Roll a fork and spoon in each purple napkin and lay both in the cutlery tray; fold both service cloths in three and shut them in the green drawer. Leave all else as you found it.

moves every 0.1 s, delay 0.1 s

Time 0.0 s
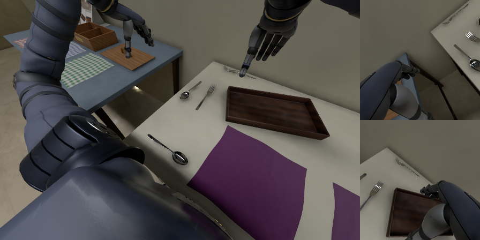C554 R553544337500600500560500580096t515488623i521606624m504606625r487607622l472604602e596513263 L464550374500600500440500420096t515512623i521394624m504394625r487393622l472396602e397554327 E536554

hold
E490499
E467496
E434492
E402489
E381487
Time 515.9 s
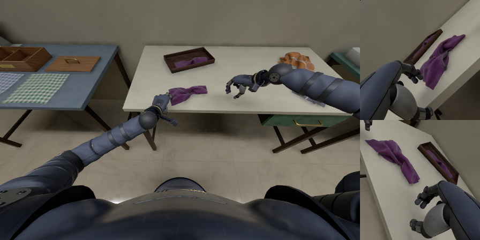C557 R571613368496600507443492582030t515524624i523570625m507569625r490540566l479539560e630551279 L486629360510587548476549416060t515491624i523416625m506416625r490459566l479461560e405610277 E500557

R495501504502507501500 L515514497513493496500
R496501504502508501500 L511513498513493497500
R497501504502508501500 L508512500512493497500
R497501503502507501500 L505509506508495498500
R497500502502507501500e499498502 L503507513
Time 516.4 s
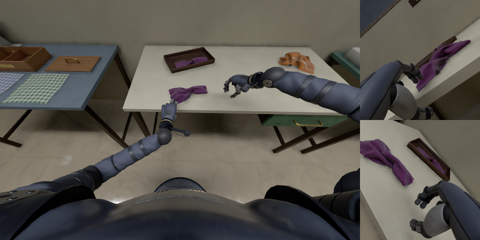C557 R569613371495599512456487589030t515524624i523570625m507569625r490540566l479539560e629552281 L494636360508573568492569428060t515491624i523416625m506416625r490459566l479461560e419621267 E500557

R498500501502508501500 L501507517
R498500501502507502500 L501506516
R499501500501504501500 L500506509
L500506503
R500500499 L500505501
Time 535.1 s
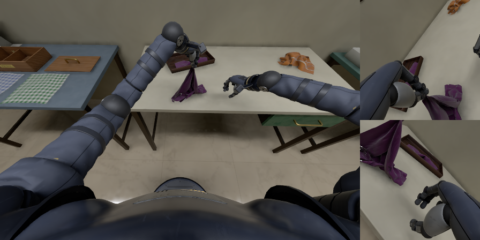C557 R568614371495599516467483593030t515524624i523570625m507569625r490540566l479539560e629553281 L520586391511598516443519420000t513457624i523455624m507447627r490457556l478458551e447579317 E500557

L504491502501500500500
L502494501
hold
hold
hold
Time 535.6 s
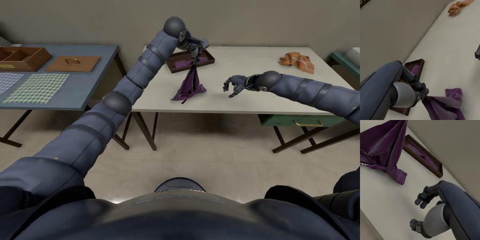C557 R568614371495599516467483593030t515524624i523570625m507569625r490540566l479539560e629553281 L522583392512598517443520421000t512457624i523455624m507447627r490457556l478458551e448577318 E500557

hold
hold
hold
hold
hold
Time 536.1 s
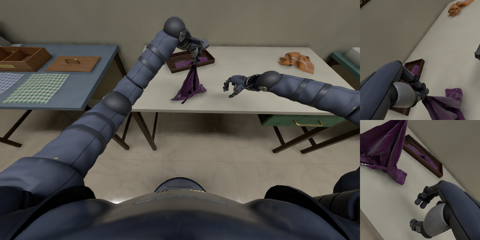C557 R568614371495599516467483593030t515524624i523570625m507569625r490540566l479539560e629553281 L522583392512598517443520421000t512457624i523455624m507447627r490457556l478458551e448577318 E500557

hold
hold
hold
hold
hold
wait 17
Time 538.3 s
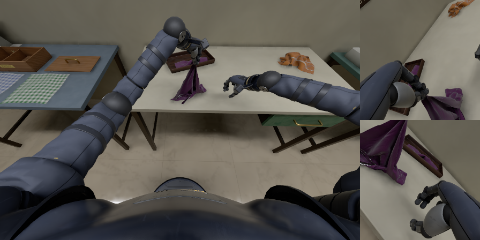C557 R568614371495599516467483593030t515524624i523570625m507569625r490540566l479539560e629553281 L522583392512598517443520421000t512457624i523455624m507447627r490457556l478458551e448577318 E500557

hold
hold
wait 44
L501496502502500498500
L503493505503500497500
L503492507503500498500
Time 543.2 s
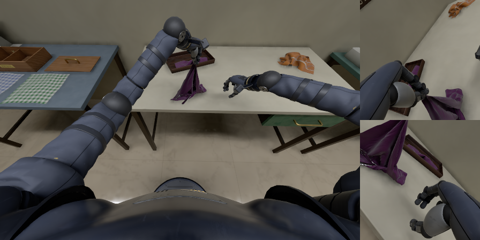C557 R568614371495599516467483593030t515524624i523570625m507569625r490540566l479539560e629553281 L522582393513598518443522421000t512457624i523455624m507447627r490457556l478458551e448577318 E500557

L503491507503500498500
L503492506504500497500
L502493506504500497500
L502492506504500498500
L503492507504500498500
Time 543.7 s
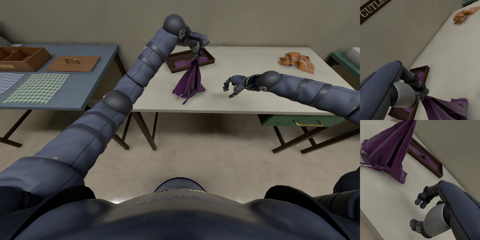C557 R568614371495599516467483593030t515524624i523570625m507569625r490540566l479539560e629553281 L524578396518595524444530423000t512457624i523455624m507447627r490457556l478458551e449576318 E500557

L503492507504500497500
L502492506503500497500
L502492506503500498500
L503492506504500498500
L503492506504500497500
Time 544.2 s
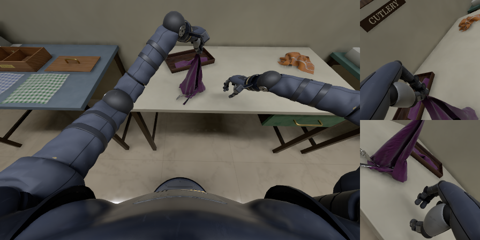C557 R568614371495599516467483593030t515524624i523570625m507569625r490540566l479539560e629553281 L525573400522593530446537425000t512457624i523455624m507447627r490457556l478458551e451574319 E500557

L503493506503500497500
hold
hold
hold
hold
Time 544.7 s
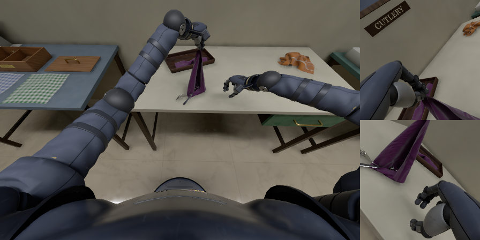C557 R568614371495599516467483593030t515524624i523570625m507569625r490540566l479539560e629553281 L527571403525591534447542426000t512457624i523455624m507447627r490457556l478458551e451574319 E500557

hold
hold
hold
hold
L500499500
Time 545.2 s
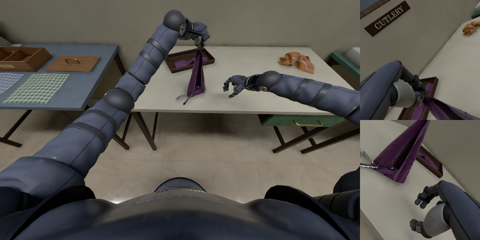C557 R568614371495599516467483593030t515524624i523570625m507569625r490540566l479539560e629553281 L527571403525591534447542426000t512457624i523455624m507447627r490457556l478458551e451574319 E500557

hold
hold
hold
hold
hold
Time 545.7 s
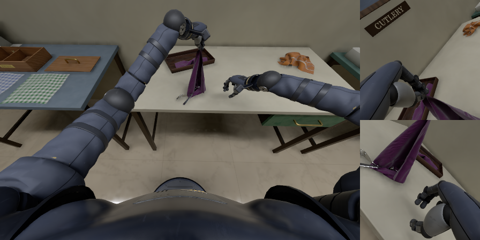C557 R568614371495599516467483593030t515524624i523570625m507569625r490540566l479539560e629553281 L527571403525591534447542426000t513457624i524454624m507447627r490457556l478458551e451574319 E500557

hold
hold
hold
hold
hold
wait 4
